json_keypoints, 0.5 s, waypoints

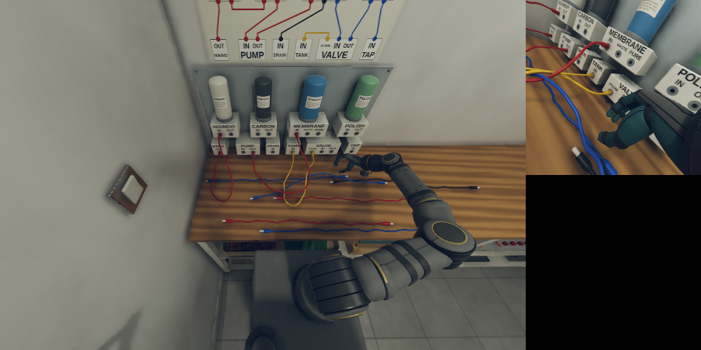R 544 -197 912, 8 35 -93, 91 36 22, 27, tips 12 20 104, 20 59 105, 5 59 105. Base. Head 0 52. Camera 15 158 1536, 61 0 -79, 0 -100 0
{"arm": {"points": [533.8, -238.9, 1023.6, 522.5, -205.2, 906.7, 564.8, -188.4, 916.8], "thumb": [12.3, 19.5, 104.4], "index": [19.6, 58.6, 105.3], "middle": [5.3, 58.9, 105.5]}, "base": [0.0, 0.0, 0.000], "head": [-0.001, 0.909]}

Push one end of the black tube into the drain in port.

{"arm": {"points": [515.2, -307.7, 972.1, 506.9, -252.3, 863.4, 552.2, -246.9, 872.7], "thumb": [12.2, 19.7, 104.4], "index": [19.6, 58.4, 105.3], "middle": [4.9, 59.1, 105.5]}, "base": [0.0, 0.5, 0.000]}
